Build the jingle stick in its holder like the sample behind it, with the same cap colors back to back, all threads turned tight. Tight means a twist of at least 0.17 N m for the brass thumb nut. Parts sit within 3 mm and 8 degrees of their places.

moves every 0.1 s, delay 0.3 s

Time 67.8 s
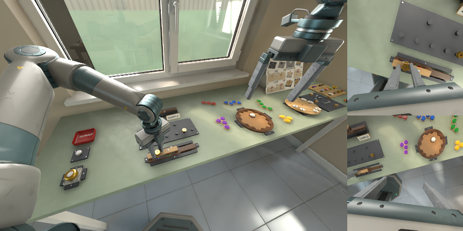C543 R581559332500600500600500491128e643515279 L481627320500600500571500570033e402534335

L499500499500554500500e499500500
L499500499499562500500
L499500499499566500500
L499500499500568500500e499502500
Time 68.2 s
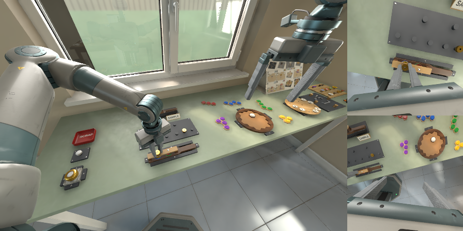C543 R581560332500600500600500491128e643515279 L481627320500600500583500556022e402534335

L499500499500568500500
L499500499500568500500e500500500
L499500499500568500500
L499500499500569500500e499501500
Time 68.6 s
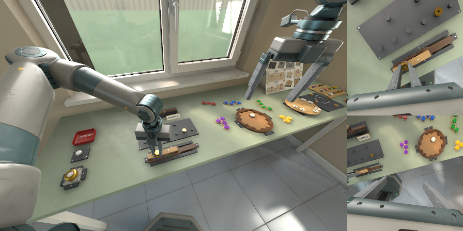C543 R581560332500600500600500491128e643515279 L481627320500600500599500483022e402534335

L499500499500569500500
L499500499500568500500e500501500
L499500499500568500500
L499500499500568500500e500501500
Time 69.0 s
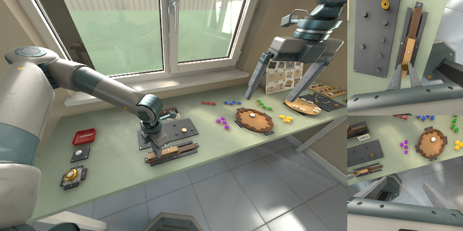C543 R581559332500600500600500491128e643515279 L481627320500600500555500416022e401534335

L499500499500569500500
L499500499500569500500
L499500499500568500500e500500500
L499500499500568500500
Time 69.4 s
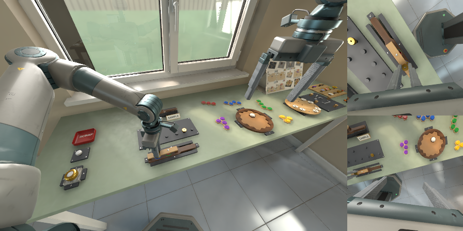C543 R581559332500600500600500491128e643515279 L481627320500600500476500403022e401535335

L499500499500568500500
L499500499500568500500e500501500
L499500499500568500500
L499500499500569500500
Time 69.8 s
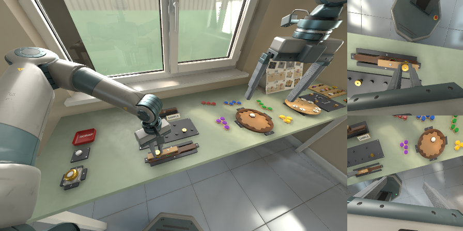C543 R581559332500600500600500491128e643515279 L481627320500600500412500452022e401535335

L499500499500569500500e501503501
L499500499500570500500
L500500500501567500500e501500501
L500500499501548500500
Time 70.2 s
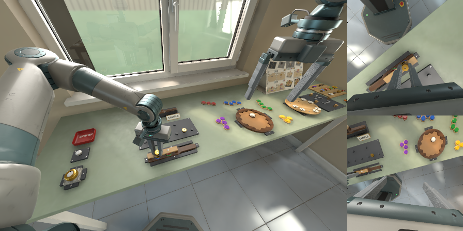C543 R581559332500600500600500491128e643515279 L481627320500600500405500531024e401535335

L500500499500526500500
hold
hold
hold
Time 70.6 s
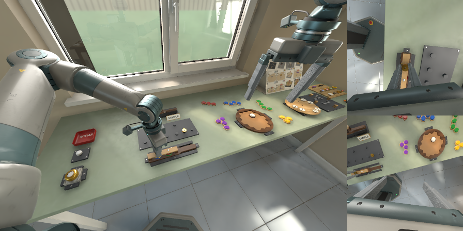C543 R581560332500600500600500491128e644515279 L481628320500600500452500588023e401536335

hold
L500500499500510500500
L500500499500520500500
L500500499500529500500
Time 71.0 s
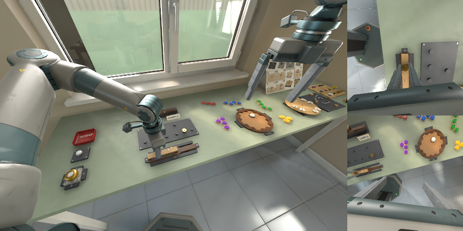C543 R581560332500600500600500491128e644515279 L481628320500600500459500591023e401536335

L499500498500532500500e499501500
L499500498500524499500
L499500498500513499500
hold
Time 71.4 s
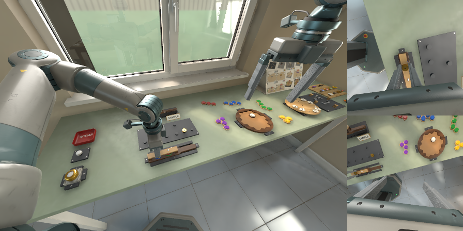C543 R581560332500600500600500491128e643515279 L481628320500600500482500598023e401536335

L500500499500501500500
hold
hold
L500500499500500500513
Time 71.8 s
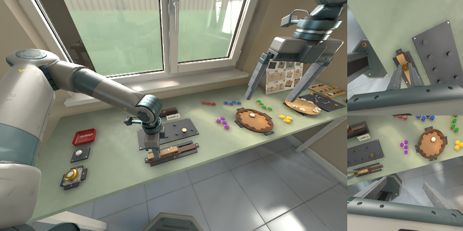C543 R581559332500600500600500491128e643515279 L481628320501600500498500600022e401536335

hold
hold
hold
hold
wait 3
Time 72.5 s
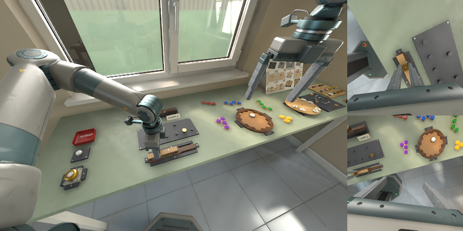C543 R581560332500600500600500491128e643515279 L481628320500600500498500600022e401536335

L499494500
L499485500500499500500
L503479504500490500500
L511478511500473500500e508483499
L519484519500456500500e516486503
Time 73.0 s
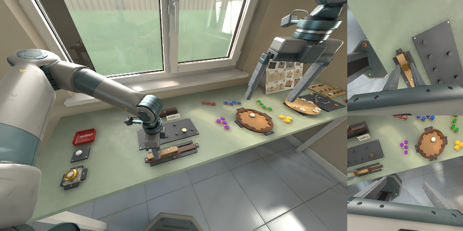C543 R581560332500600500600500491128e643515279 L481627320500600500498500600035e401536335

L524491526500443500500e523491506
L527497529500435500500e526495508
L528500531500432500500e528496508
L528501531501431500500e529498508
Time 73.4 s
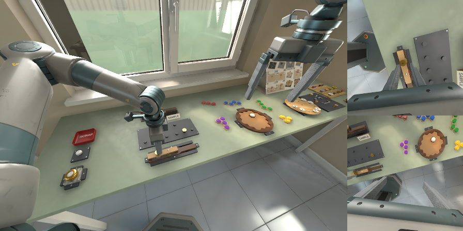C543 R581559332500600500600500491128e644515279 L484621324500600500472500596035e403530335

L527501530501431500500e529498507
L528501530501431500500e529497506
L528500531501432499500e530496505
L528500531501432499500e531498505
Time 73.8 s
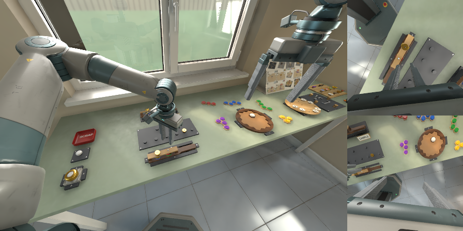C543 R581560332500600500600500491128e643515279 L494620334500600499412500547035e413529337

L527500531501432500500e531497504
L526501529501434500500e531497503
L525500527501439500500e529497502
L520500522501449499500
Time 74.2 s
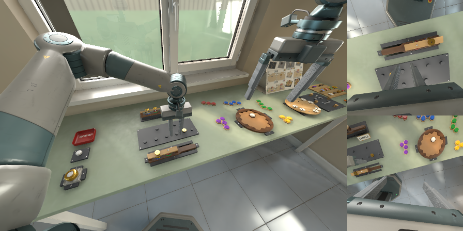C543 R581560332500600500600500491128e643515279 L504621345500600499406500467035e423527339

L515500516501462499500
L509500510501476499500
hold
hold
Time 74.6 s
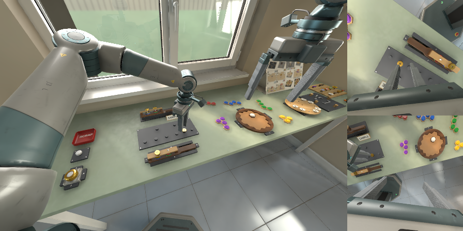C543 R581559332500600500600500491128e643515279 L513621355500600499453499412035e434526340

L499499500500499500500
hold
hold
L499507499
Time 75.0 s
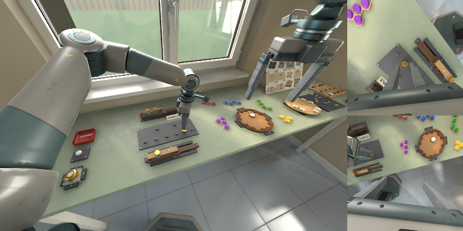C543 R581559332500600500600500491128e643515279 L515621357500600500473500404035e436526340

L499514499
L499521499
L499522499501500500500
L499519499
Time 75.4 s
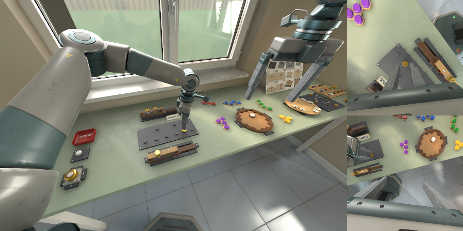C543 R581559332500600500600500491128e643515279 L515622358500600500473500404035e436526340

L499514499
L499507500
hold
hold
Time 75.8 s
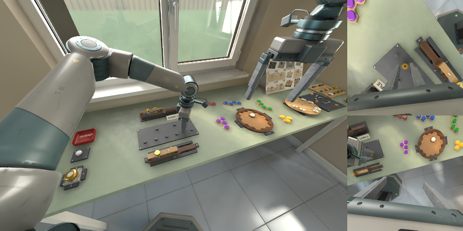C543 R581560332500600500600500491128e643515279 L515629357500600500473500404035e438531341

hold
L499499499500500500483
hold
hold
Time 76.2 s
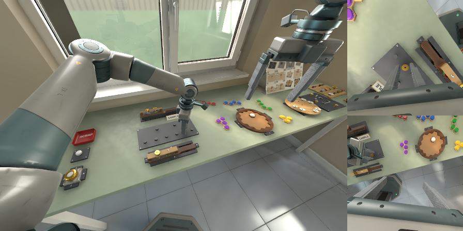C543 R581559332500600500600500491128e643515279 L515631358500600500473500404035e438532342

hold
L499498499
L499490499
L498481498500498500500
L496473495500490500500e496481495
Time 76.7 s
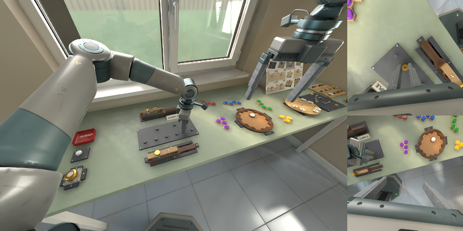C543 R581559332500600500600500491128e643515279 L515631358500600500473500404023e438532342

L494470491500479500500e494476493
L490476484500463500500e492474492
L486485479500448500500e491474491
L484493476500440500500e492475491
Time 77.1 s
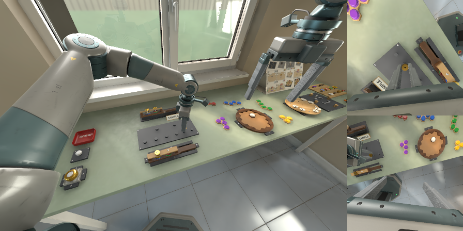C543 R581560332500600500600500491128e643515279 L514625357500600500480500402023e437528341

L483497475500437500500e493475490
L482499474500436500500
L482500474500434500500
L482500473500434500500
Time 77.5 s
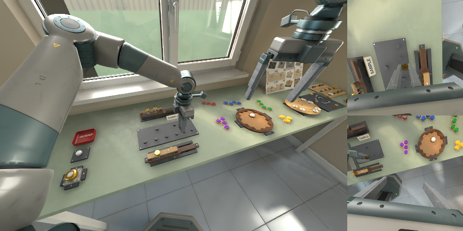C543 R581560332500600500600500491128e643515279 L511621351500600500530500405023e434519338

L482500473500433500500e501473487
L482500473500433500500e504471485
L482500474500433500500e506470484
L483500474500434500500e508470483
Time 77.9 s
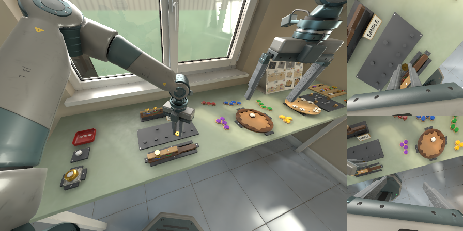C543 R581560332500600500600500491128e643515279 L504621341500600500593500463023e432510334

L483499474500434500500e509472483
L483500475500437500500e503482488
L484500477499443500500e501486490
L487502482499455500500e503490493
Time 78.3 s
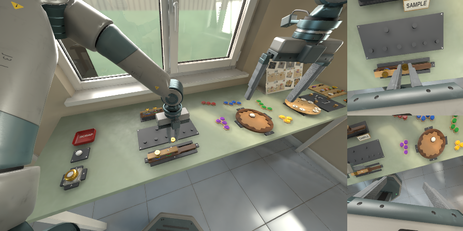C543 R581560332500600500600500491128e643515279 L499621332500600500591500541023e434499328

L491503487500469500500e507492495
L495504492500482500500e506497498
hold
hold
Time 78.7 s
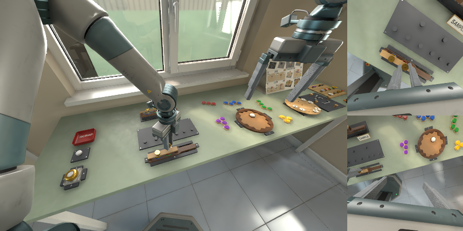C543 R581560332500600500600500491128e643515279 L494622325500600500549500587023e436492323

hold
hold
L499502499
L500504498
L500507498
